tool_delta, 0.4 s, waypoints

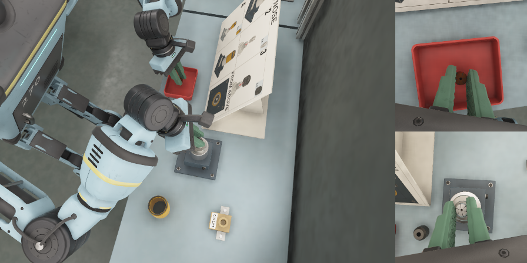R 5 661 254, 45 89 4, 7 1 -100, 15. L -53 773 502, 31 93 -18, -50 0 -87, 15. Camera 810, 0 92 38, 100 0 0

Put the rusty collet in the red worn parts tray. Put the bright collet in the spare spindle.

R501500500500500500521 L500500500500500500521
